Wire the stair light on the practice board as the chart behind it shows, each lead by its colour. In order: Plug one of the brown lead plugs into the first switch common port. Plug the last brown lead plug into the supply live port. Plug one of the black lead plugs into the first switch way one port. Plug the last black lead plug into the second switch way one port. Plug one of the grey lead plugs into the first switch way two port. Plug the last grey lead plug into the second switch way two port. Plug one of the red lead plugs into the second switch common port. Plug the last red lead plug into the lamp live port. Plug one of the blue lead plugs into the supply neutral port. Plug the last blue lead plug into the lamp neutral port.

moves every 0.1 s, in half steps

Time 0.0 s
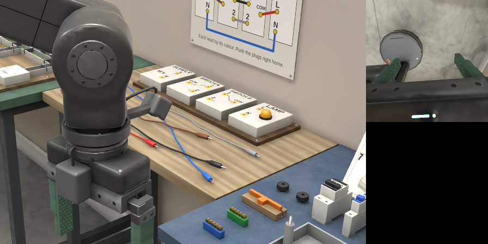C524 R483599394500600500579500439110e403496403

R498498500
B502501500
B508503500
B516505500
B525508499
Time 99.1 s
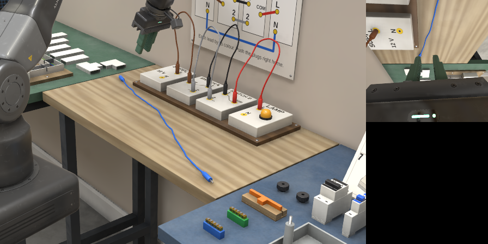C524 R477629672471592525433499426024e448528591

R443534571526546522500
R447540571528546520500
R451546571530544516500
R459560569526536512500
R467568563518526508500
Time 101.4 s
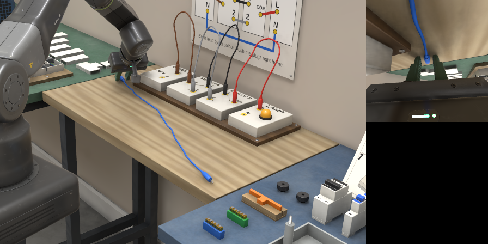C524 R459661702475574562407500462023e444549608

hold
hold
hold
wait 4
R500478496496498498500
R504456494492492496500
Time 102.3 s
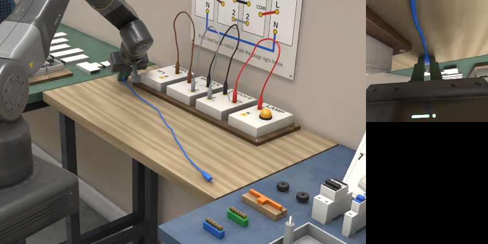C524 R459660702475575561408500462011e444548608

R510440490482482490500
R516442484468474485500
R522446480462472479500
R528452478462470475500
R532458477464468473500
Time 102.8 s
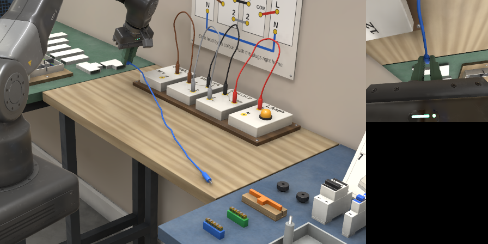C524 R463647699476590536417500444011e440545607

R532462475466468473500
R532466475468470471500
R532470475469470468500
R532476475471468466500
R530480476473468464500
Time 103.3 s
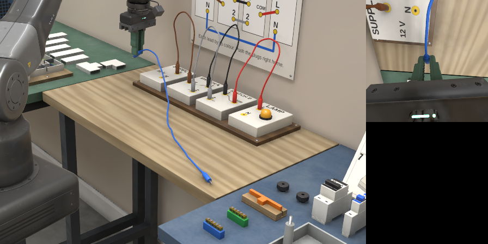C524 R473637692500600500439500421011e437550611

R530482476475468462500
R532484477477468460500
R532488477479470460500
R532492477481470460500
R532496477485470458500
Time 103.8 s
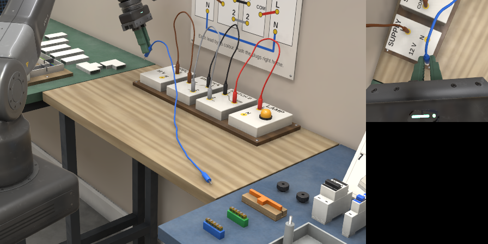C524 R480634687534593486462500408011e430551613

R532500477487468456500
R532506479489468456500
R532514481491470458500
R530526488495478468500
R524536492498486480500
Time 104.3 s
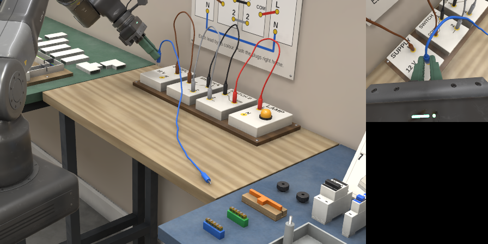C524 R489638682571570493491500400011e427549612

R516532496500492492500
R506522496
hold
R500502498
R500498498
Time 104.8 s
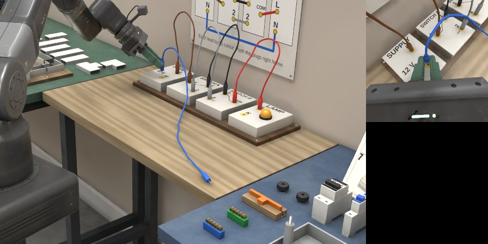C524 R491643682574567496494500400011e428551613

hold
hold
hold
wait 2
R502496496
hold
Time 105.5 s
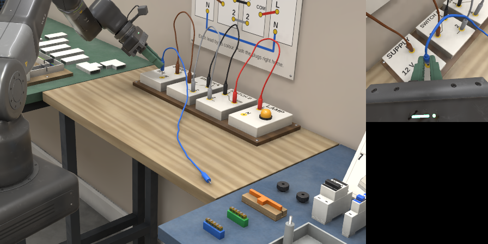C524 R492643682574567496494500400011e428551613

hold
hold
R500504498
R500510498
R500514498
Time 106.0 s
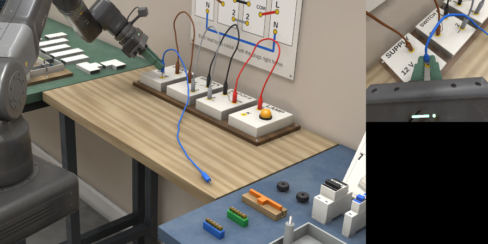C524 R492645682574567496494500400011e428552613

R500516496
R500520496
R500526498
R500532498500500500500
R502534498
